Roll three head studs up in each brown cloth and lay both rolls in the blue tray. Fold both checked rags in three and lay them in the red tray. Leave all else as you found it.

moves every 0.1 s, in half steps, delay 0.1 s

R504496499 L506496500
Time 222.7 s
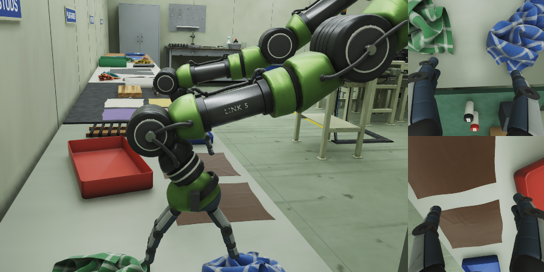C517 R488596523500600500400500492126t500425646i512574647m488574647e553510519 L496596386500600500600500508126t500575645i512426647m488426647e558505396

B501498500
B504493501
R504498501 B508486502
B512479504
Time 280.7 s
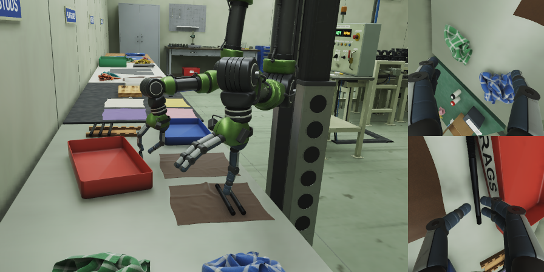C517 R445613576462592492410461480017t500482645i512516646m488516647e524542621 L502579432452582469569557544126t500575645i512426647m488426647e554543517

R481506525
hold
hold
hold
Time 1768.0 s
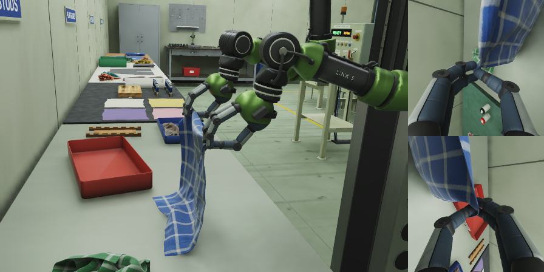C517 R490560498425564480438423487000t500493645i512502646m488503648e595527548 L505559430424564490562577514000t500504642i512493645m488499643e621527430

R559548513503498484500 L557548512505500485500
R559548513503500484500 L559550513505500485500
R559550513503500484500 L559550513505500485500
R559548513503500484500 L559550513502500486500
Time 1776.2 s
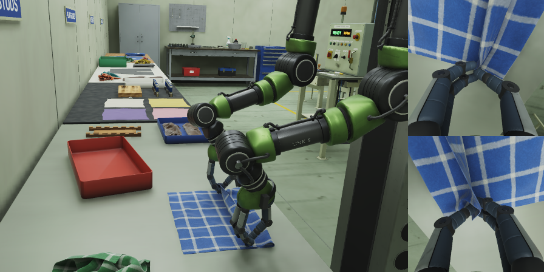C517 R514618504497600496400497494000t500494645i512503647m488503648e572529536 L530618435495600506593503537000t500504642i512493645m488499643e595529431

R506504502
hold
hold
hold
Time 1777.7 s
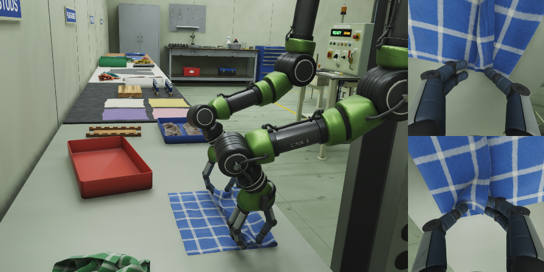C517 R514619505499600496400498493032t500475646i512524647m488524647e571528536 L530619435496600506594502535032t500525646i512476647m488477646e594529431

R488498498 L488498498
R486498498 L487498496
R486500498 L485498495
R484498497 L484498497
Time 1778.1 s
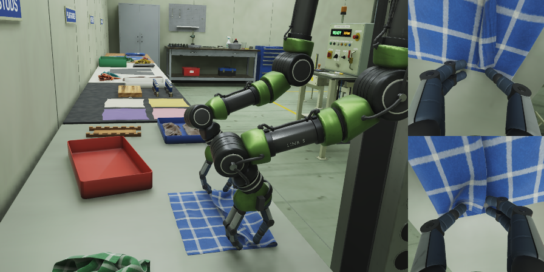C517 R512619504499600496400498493034t500474645i512525646m488525647e568528535 L527619434496600506594502535033t500526645i512475647m488476647e591528430

R482498496 L482498496
R482498496 L482498496
R480498496 L480498496
R480498496 L480498496
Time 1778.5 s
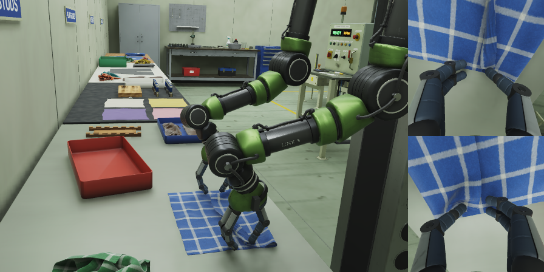C517 R509619504499600496400498493034t500474645i512525646m488525647e565528534 L524619433496600506594501535033t500526645i512475647m488476647e588528430

R478498495 L480498496
R480498496 L480498496
R480496496499500502500 L478496495499500502500
R480496496 L478496495499500504500
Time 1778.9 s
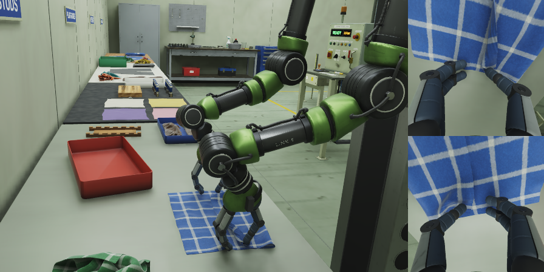C517 R506619503499600496400498493034t500474645i512525646m488525647e562527533 L521619433496600506594502535034t500526645i512475647m488476647e585527430

R478494495501500504500 L480494496
R478492495501500504500 L480492496499500504500
R480490496500500506500 L480490496498500506500
R482486496499500508500 L482488496497500508500
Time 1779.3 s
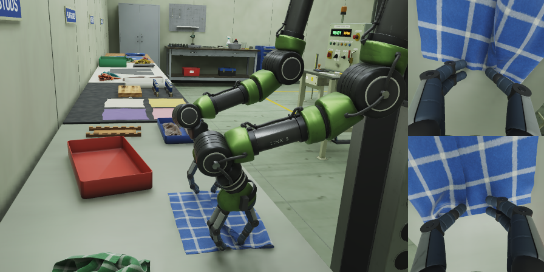C517 R502618502497600496400497493034t500474645i512525646m488525647e560527532 L518618432495600505594503535033t500526645i512475647m488476647e583527430

R484484497499498510500 L484484497497502509500
R487480496498498512500 L486480498496502511500
R489478496498496514500 L488476498496504513500
R491472497499496516500 L488472498495504515500
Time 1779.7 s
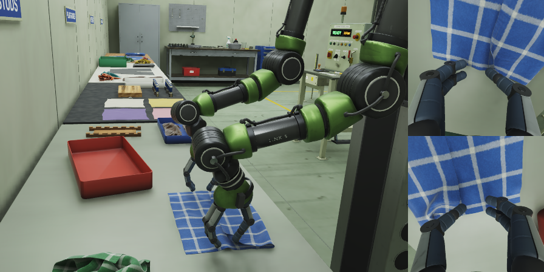C517 R499616502493600495401492492034t500474645i512525646m488525647e561527532 L515616431491599504594508534033t500526645i512475647m488476647e584527430

R490468499499496516500 L490468499495504515500
R492466499499498515500 L492466499495504515500
R494468498500498513500 L494468500496502513500
R496474499499498510500 L496474499497502509500
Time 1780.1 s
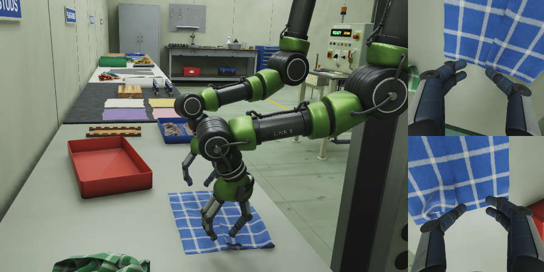C517 R497612501484599494402484490034t500474645i512525646m488525647e565528534 L513612431483598501593516532033t500526645i512475647m488476647e588528430

R498482499 L498482499
hold
L502496501499500502500
hold
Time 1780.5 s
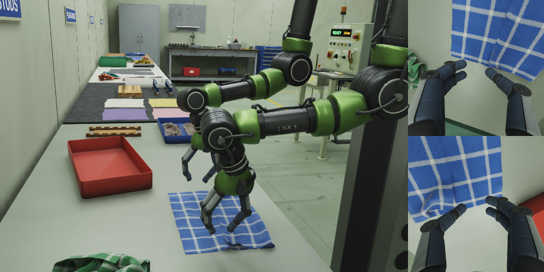C517 R497608501480598494403480489034t500474645i512525646m488525647e568528535 L512608431479598500593520531033t500526645i512475647m488476647e591528430

hold
hold
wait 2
R504498501
L504498501
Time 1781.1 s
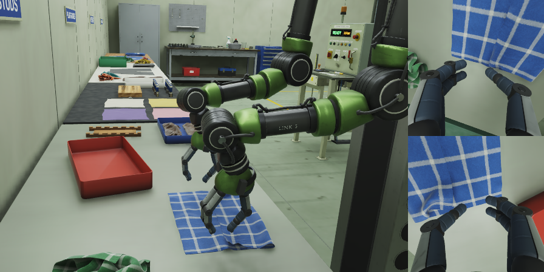C517 R497608501480598494403480489034t500474645i512525646m488525647e568528535 L512608431478598500593521531033t500526645i512475647m488476647e591528430

hold
hold
hold
hold
R518500504501500504500 L500500500t500498500i500502500m500501500
